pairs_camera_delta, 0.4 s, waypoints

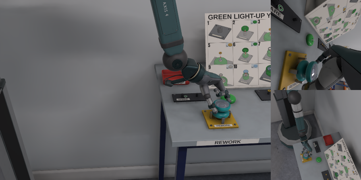R 289 48 969, 46 89 4, 71 -39 58, 45, tips 16 5 125, 15 86 125, 7 44 67. Camera 627, -2 -85 -53

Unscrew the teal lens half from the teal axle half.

position x=+1 y=-1 z=-1 rotation rx=+25.1 ry=+14.8 rz=+26.5 grip=-1 thumb thumb_x=-1 thumb_y=+1 thumb_z=+0 index index_x=+0 index_y=+2 index_z=+0 middle middle_x=+0 middle_y=-1 middle_z=+7
